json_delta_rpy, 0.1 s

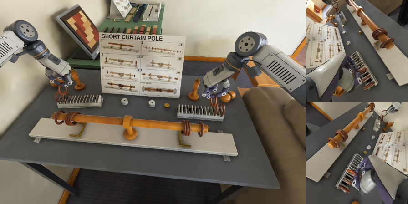R 582 -197 135, 0 -27 -96, 0 96 -27, 0, tips 17 36 106, 20 54 107, 6 44 64, -10 41 57, -22 41 52. L 591 453 136, -2 27 -96, -10 96 27, 0, tips 17 -36 106, 19 -54 108, 7 -44 63, -10 -41 57, -22 -41 52. Base. Camera 131 8 560, 69 7 -72, 10 -100 0

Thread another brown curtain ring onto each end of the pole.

{"right": {"position": {"x": -21.2, "y": 1.1, "z": 0.0}, "rotation": {"roll": 2.4, "pitch": 0.1, "yaw": 0.0}, "little": {"little_x": -0.8, "little_y": 1.6, "little_z": -1.6}}, "left": {"position": {"x": -21.2, "y": 1.2, "z": 0.4}, "rotation": {"roll": -2.3, "pitch": -0.3, "yaw": -1.5}}}
